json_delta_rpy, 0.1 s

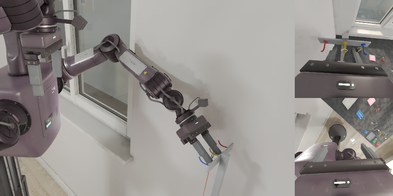R 230 -206 1522, 0 0 -100, 0 -100 0, 110. L 690 -171 1292, 59 -57 -57, -69 -72 1, 46. Base. Camera 456 -732 1739, 3 90 -43, 100 0 7

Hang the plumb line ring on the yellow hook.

{"left": {"position": {"x": -3.6, "y": 4.0, "z": 1.0}}}
